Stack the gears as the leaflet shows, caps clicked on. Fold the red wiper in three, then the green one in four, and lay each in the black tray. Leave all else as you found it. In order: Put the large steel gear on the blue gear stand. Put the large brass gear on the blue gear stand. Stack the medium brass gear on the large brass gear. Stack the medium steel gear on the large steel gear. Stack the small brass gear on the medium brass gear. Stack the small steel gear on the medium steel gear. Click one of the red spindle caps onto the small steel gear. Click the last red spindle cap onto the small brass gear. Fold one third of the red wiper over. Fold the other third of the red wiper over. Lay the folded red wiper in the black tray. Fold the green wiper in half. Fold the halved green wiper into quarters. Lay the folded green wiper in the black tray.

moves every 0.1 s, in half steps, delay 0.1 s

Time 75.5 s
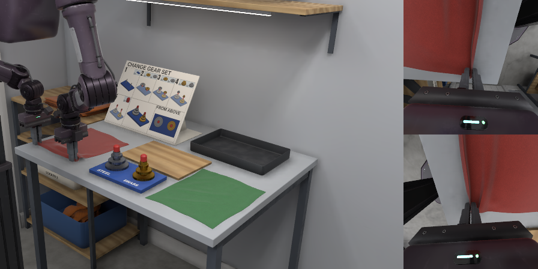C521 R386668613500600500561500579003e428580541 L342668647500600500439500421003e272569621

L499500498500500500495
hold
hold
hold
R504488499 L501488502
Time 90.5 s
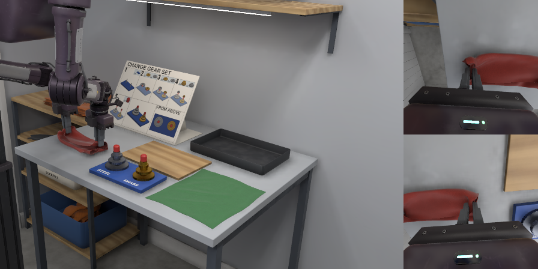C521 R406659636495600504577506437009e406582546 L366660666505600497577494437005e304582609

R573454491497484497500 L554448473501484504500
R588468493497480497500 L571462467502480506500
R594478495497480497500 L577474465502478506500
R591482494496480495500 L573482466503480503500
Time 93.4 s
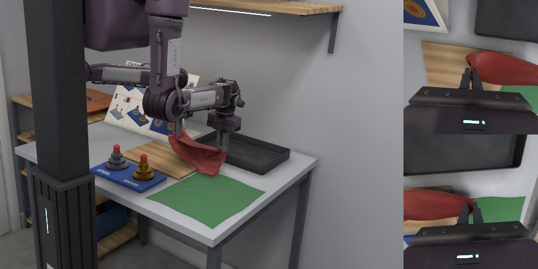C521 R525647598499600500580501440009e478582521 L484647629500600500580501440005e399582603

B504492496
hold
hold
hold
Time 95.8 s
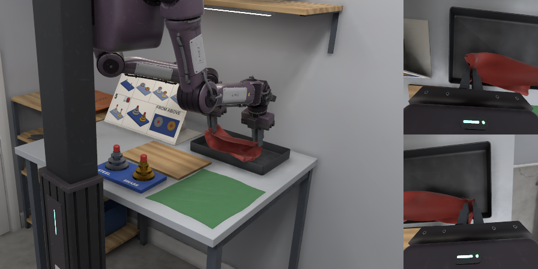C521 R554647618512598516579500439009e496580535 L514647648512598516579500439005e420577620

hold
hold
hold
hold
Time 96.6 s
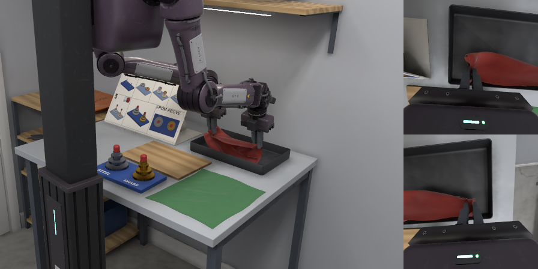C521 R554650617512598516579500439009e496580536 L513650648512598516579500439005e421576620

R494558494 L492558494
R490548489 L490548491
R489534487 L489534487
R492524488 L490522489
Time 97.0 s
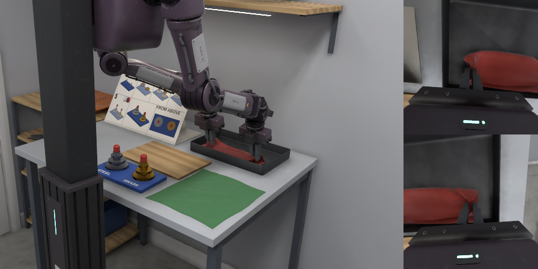C521 R553662617512598515579500439009e498579537 L512663648512598516579500439005e423576620

R494512494 L492512494
hold
hold
hold
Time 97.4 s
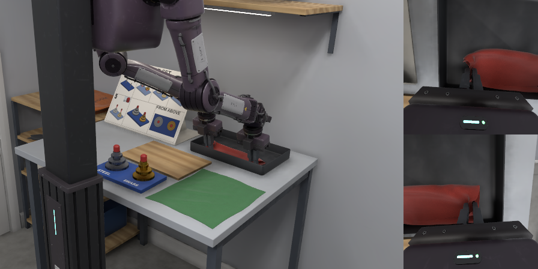C521 R552666615512598516579500439009e497579536 L511665646512598516579500439005e423576620

hold
R501498497500500500535 L494502502500500500539
R504498494 L491502503
R509498490 L486502507
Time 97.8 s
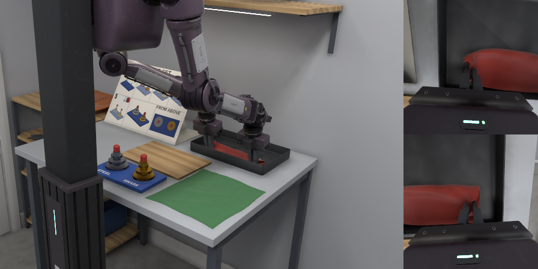C521 R552666615512598516579500439009e498579536 L511666646513598516579500439005e423576620

R512498487 L481502511
R514498487 L481500513
R511494490 L484494510
R506484492 L489486506
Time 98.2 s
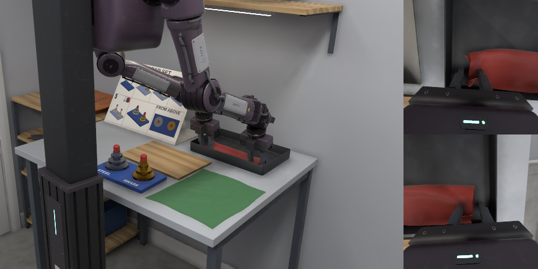C521 R555666613512598516579500439044e498579536 L509666648512598516579500439041e420576620

R499468496 L496472499
R497440499 L499448498
R495420493 L494432496498502501500
R482432466494492502500 L480432484498512505500
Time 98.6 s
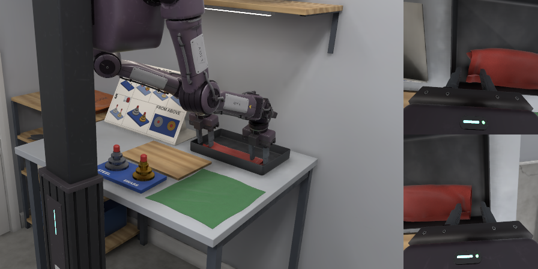C521 R556659612512598516579500439044e497580533 L508660649512598516579500439044e417577620

R467456435489482506500 L462444469494526508500
R460478414487478506500 L447468457491536511500
R455494408486478507500 L437490448490540514500
R457500407484476510500 L437500446488542515500
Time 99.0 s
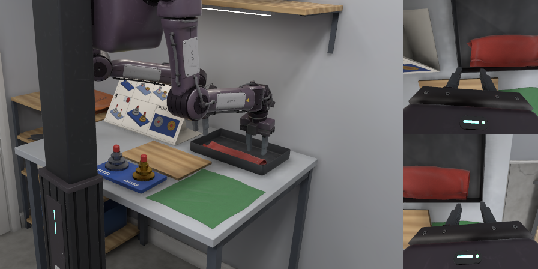C521 R550648600508599511585499448044e488582525 L500648643509599510568501426044e409580615

R462502416486478509500 L442500450489540512500
R469502437489484506500 L457500462493530509500
R479500459493490505500 L471502476494518508500
R489500481 L486500490498508505500
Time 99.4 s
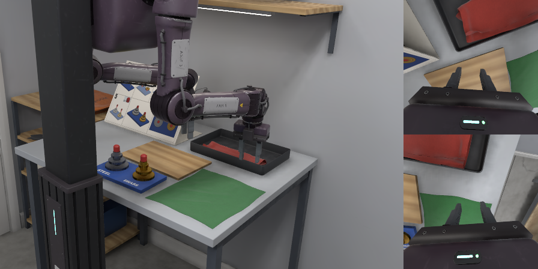C521 R542648582501600502592500462044e479582518 L488648633502600502544500410044e403582607

R496500495498498501500 L494500496
L497500499
hold
hold
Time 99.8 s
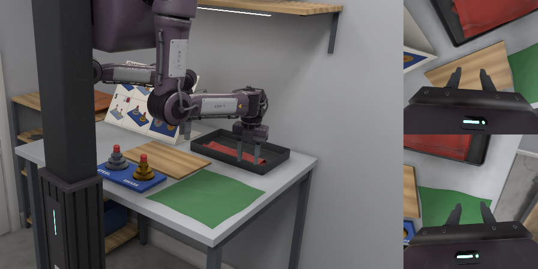C521 R541648580500600500593500464044e478582517 L486648632500600500541500409044e403582606

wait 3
L497498499
hold
R497498499
L497500499
B497501495
B489505482
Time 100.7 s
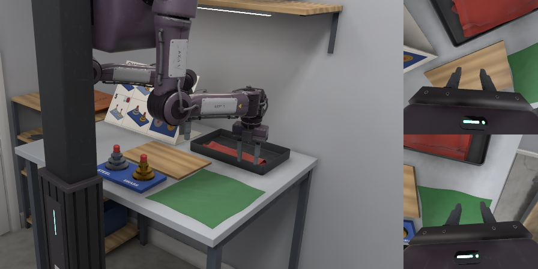C521 R541648580500600500593500464044e478582517 L486648631500600500541500409044e403582606

B479511465
B469517450
B463520441
B462520439
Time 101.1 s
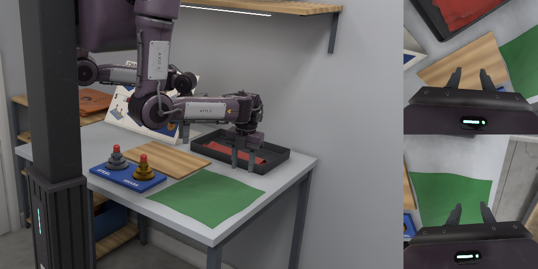C521 R533648562500600500588500453044e465582509 L485648620500600500530500404044e399582605

B465519443
B472515453
B481510468
B492504486
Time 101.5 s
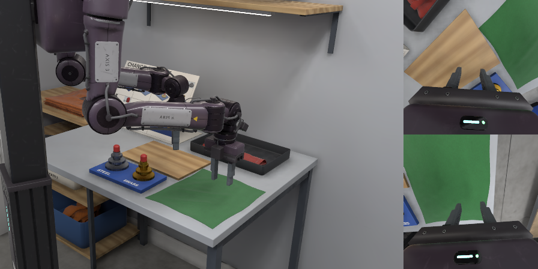C521 R516648539500600500579500439044e439582498 L479648605500600501513501401044e393582605

hold
hold
R499500498
hold
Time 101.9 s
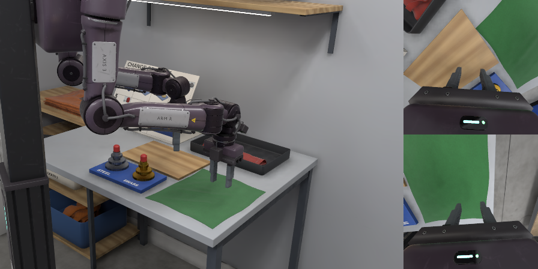C521 R517648539500600500579500438044e439582498 L480648605500600500513500401044e393582605

hold
hold
hold
hold
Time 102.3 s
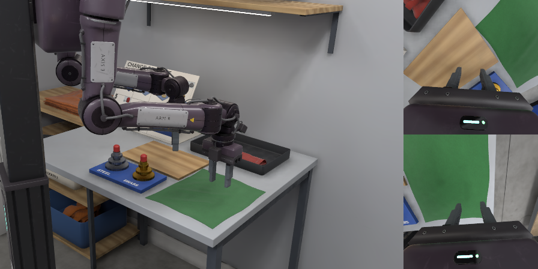C521 R516648539500600500579500438044e438582497 L479648604500600500513500401044e392582604

hold
R497500491500484500488 L494500489500504500488
R492502482500468500500 L490500478500510500500
R490506476500458500500 L486504458500516500500
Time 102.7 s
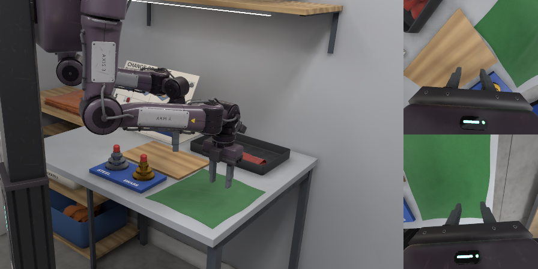C521 R516648538500600500584500445044e438582497 L479648603500600500510500401044e392582604

R490508472500448500500 L483508440500524500500
R491508469500444500500 L481510428500530500500
R492508471500444500500 L480508424500532500500
R492510471500446500500 L479508421500532500500
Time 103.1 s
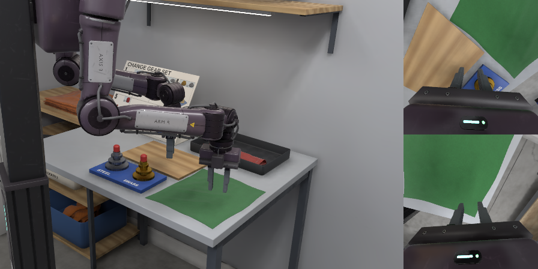C521 R514650531500600500598500482032e438582494 L475650589500600501491501400032e391582605

R489510470500444500500 L479510421499532498500
R489508470500444500500 L477510421498532501500
R491506469500446500500 L477510421498532501500
R492508471500446500500 L477510421500532500500
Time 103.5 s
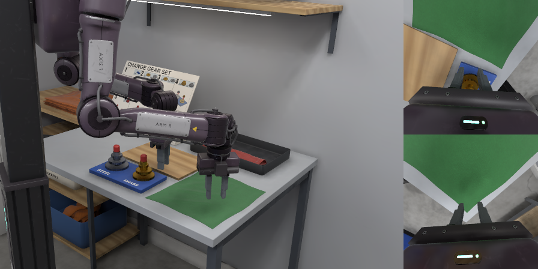C521 R513652525500600500597500525032e439581489 L471652571500600500467500406032e391582606

R490508472500444500500 L478510423500532500500
R489508470500444500500 L479510427498530501500
R490508472500446500500 L482508436498528501500
R491506475500454500500 L486504454500520500500
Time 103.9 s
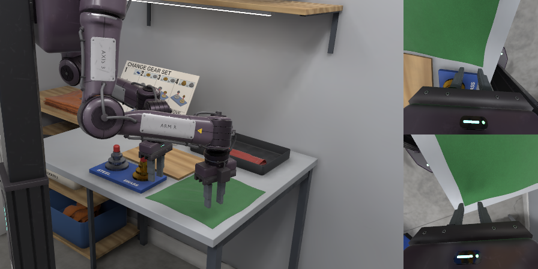C521 R511655517500600500574500567032e444578476 L466655553500600501443500418032e397582604

R492504482500464500500 L490502472499512498500
R495502491500480500500 L494500489
hold
L496498501498500501500
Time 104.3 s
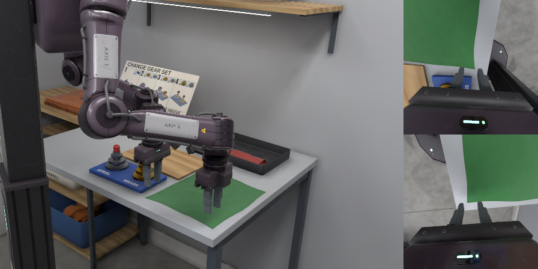C521 R510656514500600500561500579032e446576471 L465656549500600501438501421032e398581603

hold
hold
R497498499500502500500 L487500506
L469500515500502500500
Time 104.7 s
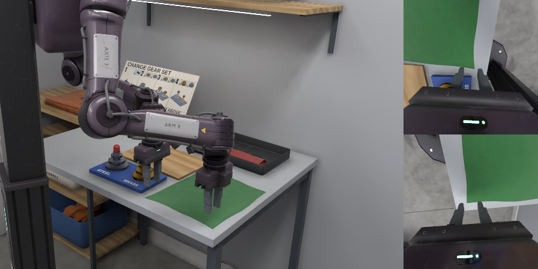C521 R510656515500600500562500579032e446576471 L464656550500600500438500421032e397582603

R496498501500504500500 L444500528500506500500
R497498503500506500500 L423500540500506500500
R496498501500508500500 L412500545500508500500
R497498499500510500500 L410500546500508500500
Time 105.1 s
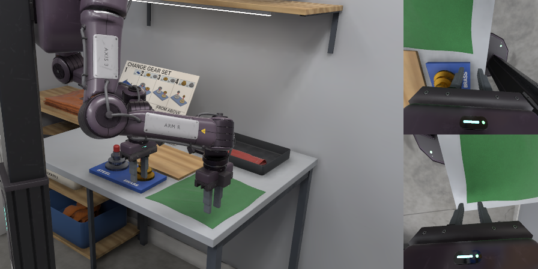C521 R510656515500600500564500576032e445576472 L451656556500600500435500424032e388582610

R499498498500508500500 L412500545500508500500
R500500500500506500500 L420500543500506500500
R500500500499506498500 L439500532500504500500
L462500519500504500500
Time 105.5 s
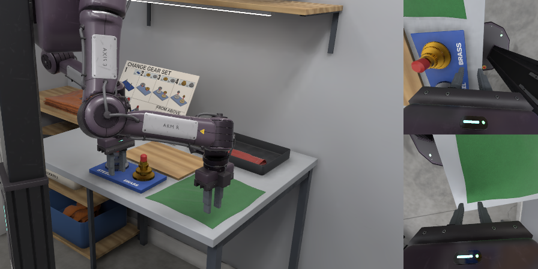C521 R510656515500600500569500572032e445576473 L432656567500600500431500428032e373576627

L482500508
R500498500500500500500
hold
hold
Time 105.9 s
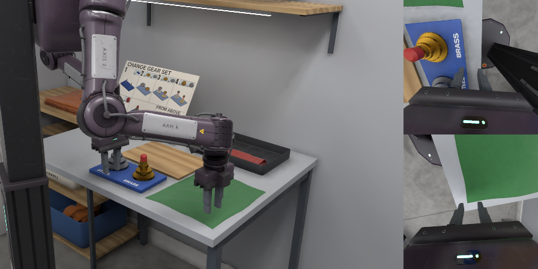C521 R511656515500600500570500572032e445576473 L430656568500600500430500428032e372575628

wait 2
R496498501 L496500501
hold
L499500503
hold
